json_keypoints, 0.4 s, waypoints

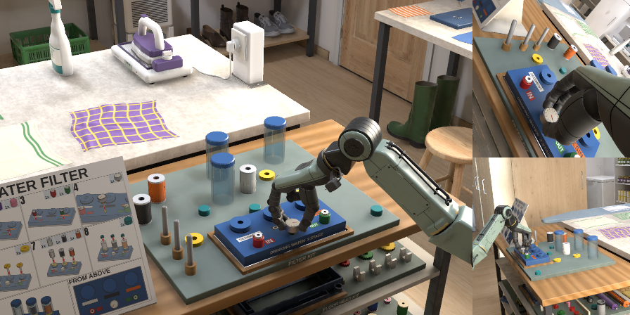R 421 245 81, 0 0 -100, 86 51 1, 23, tips 14 34 148, 32 74 149, 8 77 150, -13 52 67. Base. Camera -564 955 927, 75 -44 -49, -50 -87 0
{"arm": {"points": [420.4, 244.4, 200.7, 402.7, 234.0, 80.6, 439.2, 255.7, 80.8], "thumb": [14.0, 33.9, 147.8], "index": [31.6, 74.1, 149.5], "middle": [8.5, 76.9, 149.8], "ring": [-13.3, 51.7, 66.9]}, "base": [0.0, 0.0, 0.000]}

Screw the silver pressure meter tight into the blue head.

{"arm": {"points": [420.5, 244.3, 200.6, 401.7, 233.2, 80.5, 440.3, 256.0, 80.7], "thumb": [14.5, 32.5, 147.9], "index": [32.2, 75.5, 149.9], "middle": [8.2, 78.0, 150.0], "ring": [-13.3, 51.2, 67.2]}}
